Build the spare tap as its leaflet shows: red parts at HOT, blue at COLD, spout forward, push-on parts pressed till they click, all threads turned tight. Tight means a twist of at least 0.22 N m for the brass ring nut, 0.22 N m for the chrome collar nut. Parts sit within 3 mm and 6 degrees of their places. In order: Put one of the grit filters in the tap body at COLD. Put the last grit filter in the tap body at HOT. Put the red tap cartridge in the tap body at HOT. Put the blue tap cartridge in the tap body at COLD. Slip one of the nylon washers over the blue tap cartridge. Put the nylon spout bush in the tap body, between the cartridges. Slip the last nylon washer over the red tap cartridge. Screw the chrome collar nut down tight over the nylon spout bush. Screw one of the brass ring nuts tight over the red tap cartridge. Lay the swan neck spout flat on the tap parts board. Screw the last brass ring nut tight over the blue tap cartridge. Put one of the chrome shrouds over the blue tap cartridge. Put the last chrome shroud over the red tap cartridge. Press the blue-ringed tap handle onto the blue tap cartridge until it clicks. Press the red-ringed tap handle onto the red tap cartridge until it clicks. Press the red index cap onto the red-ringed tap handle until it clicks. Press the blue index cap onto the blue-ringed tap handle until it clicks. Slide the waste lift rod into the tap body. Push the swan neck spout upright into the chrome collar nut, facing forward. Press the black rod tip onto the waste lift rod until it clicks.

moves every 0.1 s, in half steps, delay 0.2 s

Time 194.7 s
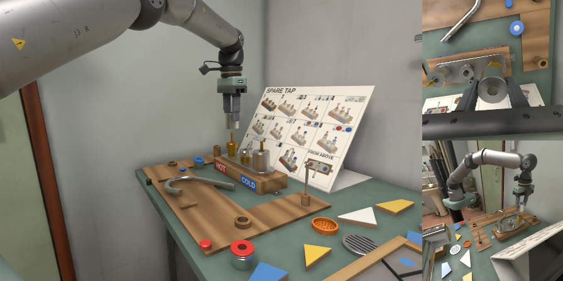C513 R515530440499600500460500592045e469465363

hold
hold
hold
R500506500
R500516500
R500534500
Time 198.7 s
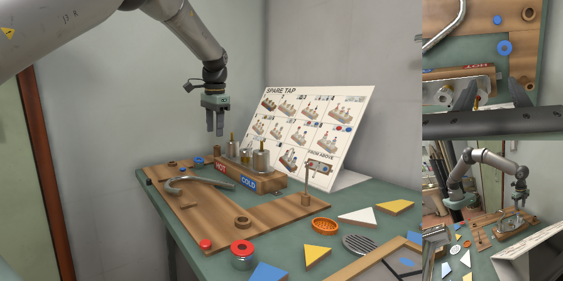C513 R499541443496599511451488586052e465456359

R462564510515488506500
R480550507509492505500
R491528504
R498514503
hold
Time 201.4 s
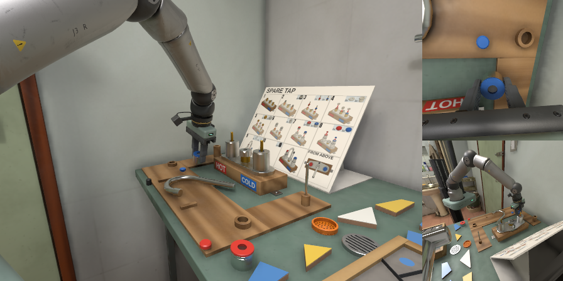C513 R486563448487596523443474578036e468460361

R501476498
R505448496
R513422486497498498500
R525412477491496495500
R541412466490496494500
R555424453490496494500
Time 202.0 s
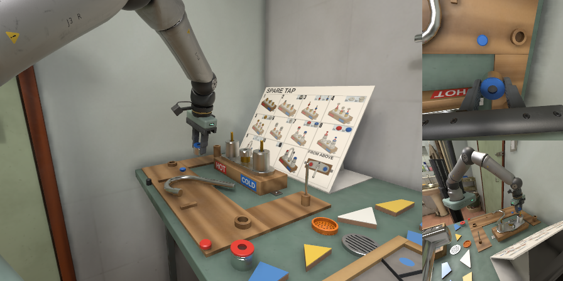C513 R488552447488597522442475578036e466455358

R567442442487494495500
R574456437487496495500
R579472433488496493500
R581480429490494494500
R584490428490494494500
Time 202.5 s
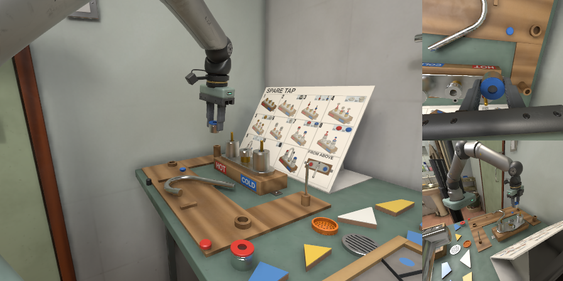C513 R503533433493599511438487577036e467447350

R583500430488496493500
R575508435490496494500
R567516442493498496500
R547520460
R524520479498500499500
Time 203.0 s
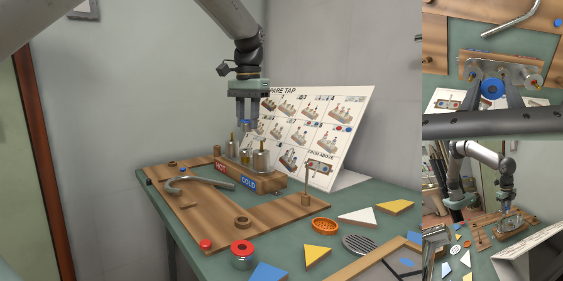C513 R526531414498600501434498575036e474447344

R508512493
hold
R500500500
hold
hold
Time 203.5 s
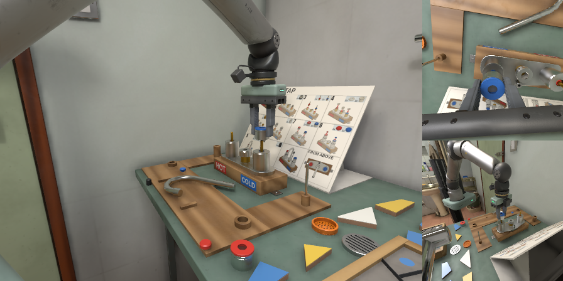C513 R533535408499600499434500575036e477448343

R500504500501500498500
R500512500
R499516502
R499516502
R500518500
R500518500
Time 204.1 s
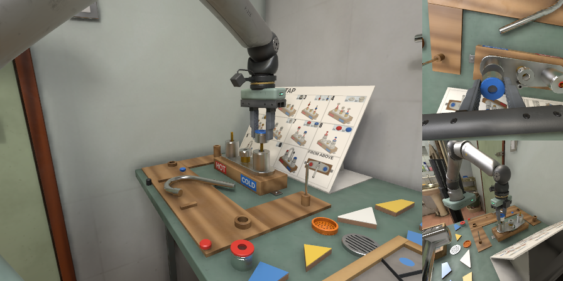C513 R533538408500600500434500575036e477449343

R500518500
R500516500e509506496
R500516500
R500522500
R501528498
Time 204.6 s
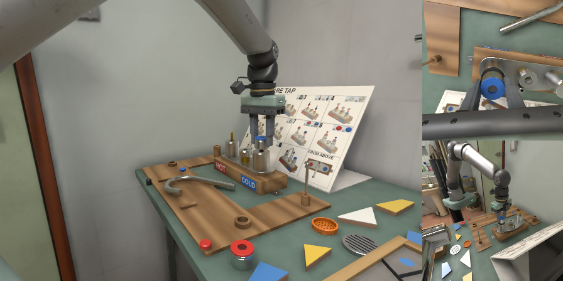C513 R532542408500600500434500575036e478450343

R501534498
hold
hold
hold
R500522500
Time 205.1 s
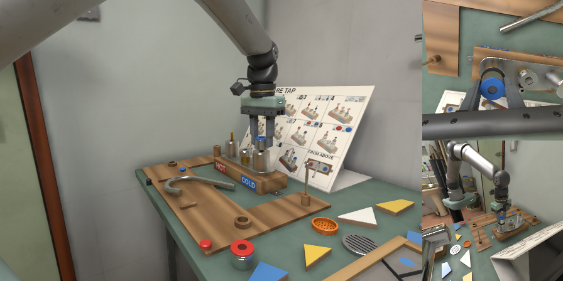C513 R533542408501600500434500575036e479450343

R500512500
R500504500
R500496500
R500494500
hold
hold
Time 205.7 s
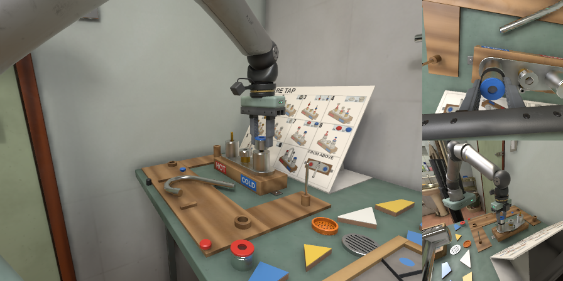C513 R532542408500600500434500575036e479450343

R500496500
R500498500500498500511
hold
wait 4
R500480500
R499460495
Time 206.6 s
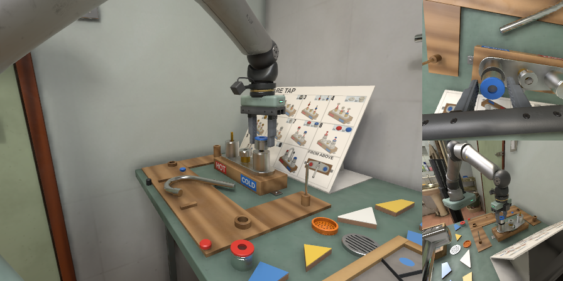C513 R533542408500600500433500574047e479450343

R490452466
R480458435
R474470413
R470486404500500500505
R470496401
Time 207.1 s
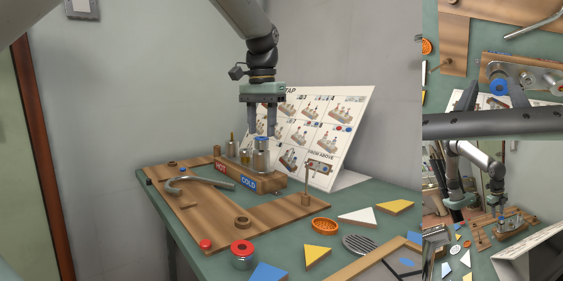C513 R530531398501600500433500574047e473438333

R470500401
R470506401
R470510401
R471514402
R471520402
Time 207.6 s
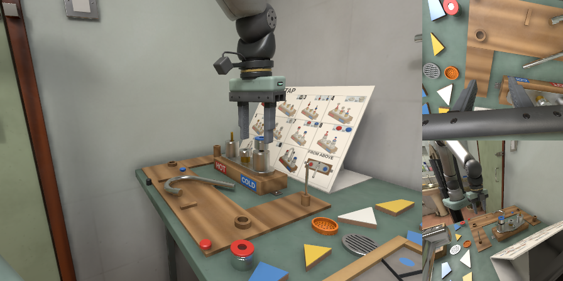C513 R522531373501600500433500574052e464427319

R471530407
R473538412
R476552419
R478566427
R485574447
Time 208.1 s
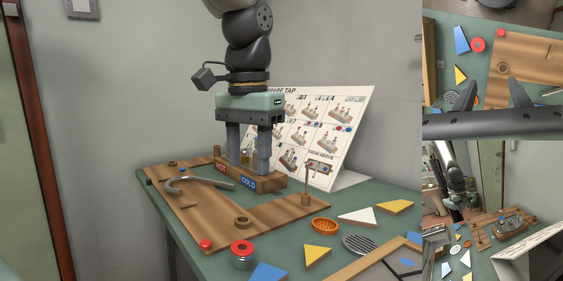C513 R514538347501600500433500574052e456421308

R491574467
R496558484
R497538494
R500516500
R500504500
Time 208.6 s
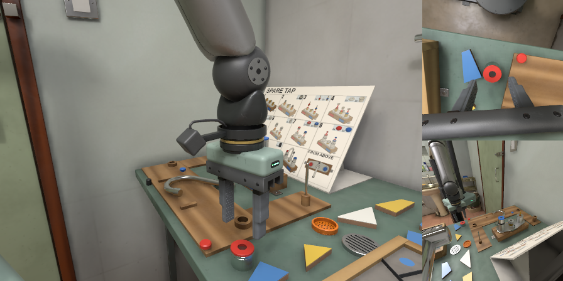C513 R510557334500600500433500574052e464424309

R500500500
hold
R500502500
R500520500
R498538499
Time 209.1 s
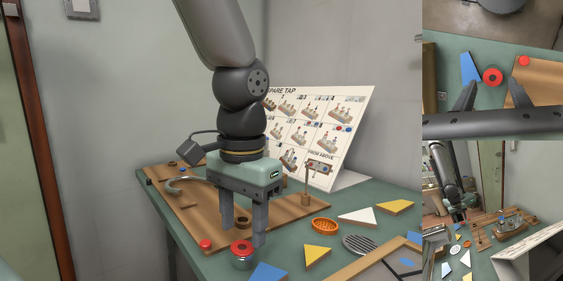C513 R510559333500600500433500574052e466425309

R498538499
R498528499
R500516500
R500506500
hold
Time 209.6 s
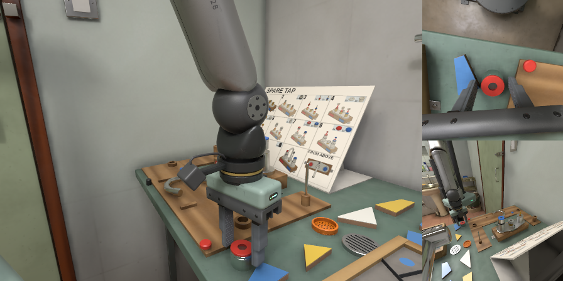C513 R509567333500600500433500574052e471429312

R500500500500502500474
hold
hold
hold
R500498500
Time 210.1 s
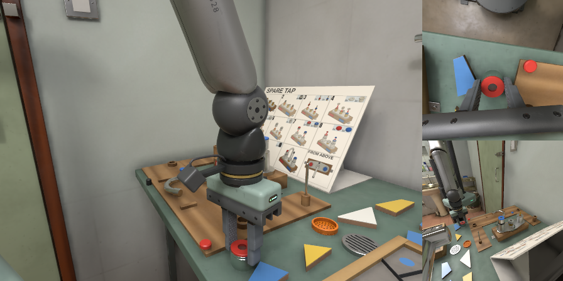C513 R510567333500600500434500575037e472429312

R500488500
R500476500
R500474500
R500478500
R500488500
hold
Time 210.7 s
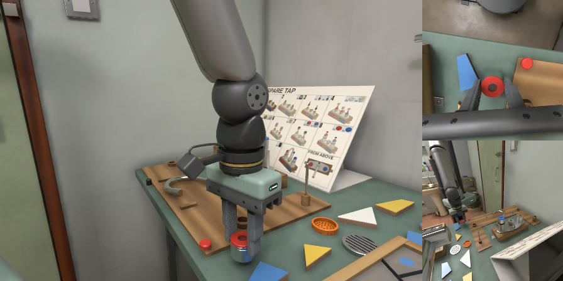C513 R510563333500600500434500575037e469427311

hold
R499476509
R500450521
R502436545
R504432572
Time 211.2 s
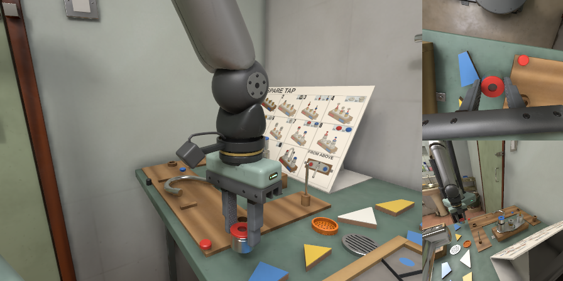C513 R509558335500600500434500575037e466425310

R503438590
R504450597
R506460601
R507464604
R506468605e517518535
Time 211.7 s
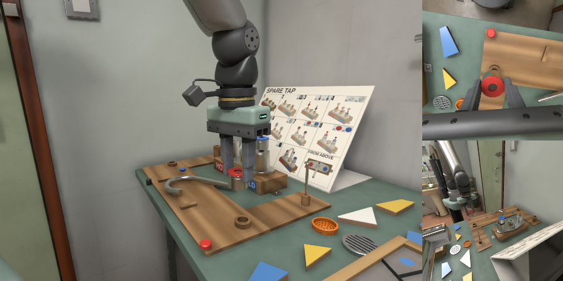C513 R511542357500600500434500575037e458422313

R505472607
R505474607
R505478607
R506480608
R505482610
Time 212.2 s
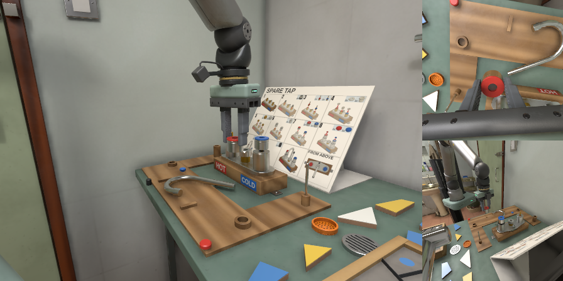C513 R512533386500600500434500575037e462428325

R505484610
R506488608
R506492608
R506496608
R505504603
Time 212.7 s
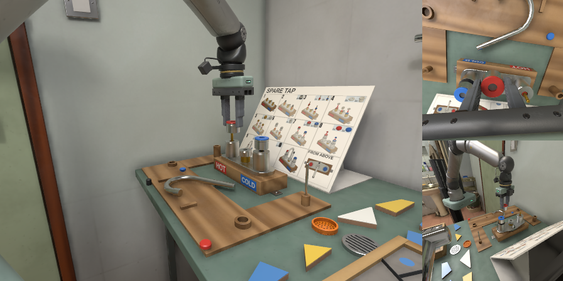C513 R514529417500600499434501575037e467441342

R505512591
R505520563
R503522534
R502512513
hold
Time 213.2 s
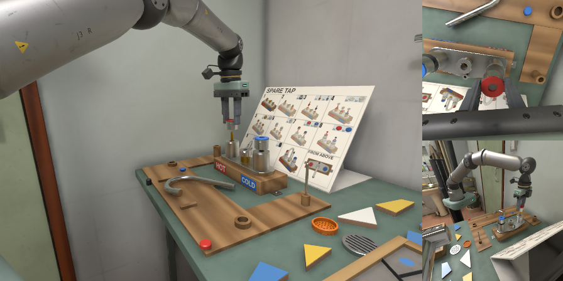C513 R515533440500600500434500575037e471465362

hold
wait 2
R500506500
R500512500
R500516500
R500518500
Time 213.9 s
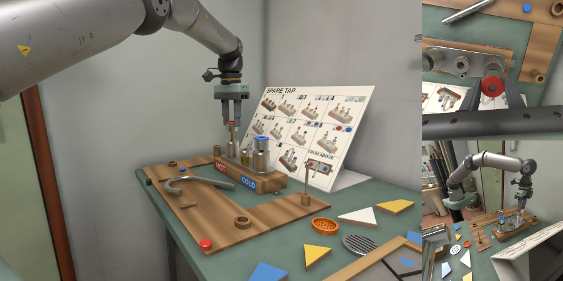C513 R515534441500600500434500575037e471466362

R500518500
R500518500
R500518500
R500518500
R500518500
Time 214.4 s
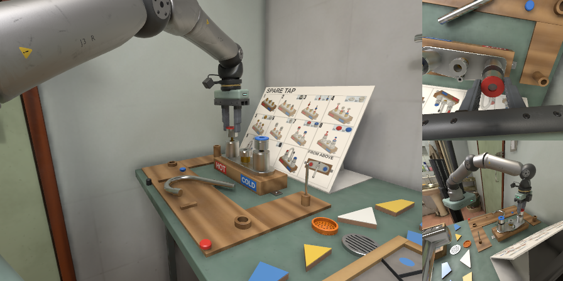C513 R515539441500600500434500575037e471467363

R500524500
R500530500
R500536500
R500536500
hold
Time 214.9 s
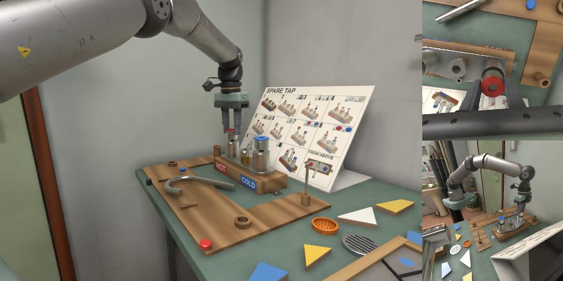C513 R515540441501600501434500575037e471467363

hold
R500524500
R500514500
R500504500
R500496500
R500494500
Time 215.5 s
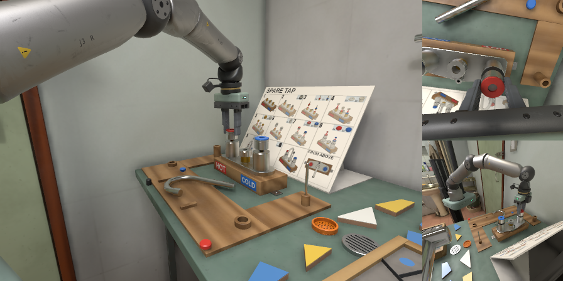C513 R515540441501600501434500575037e471467363

R500494500500498500500
hold
hold
R500496500
R500498500500500500510
hold
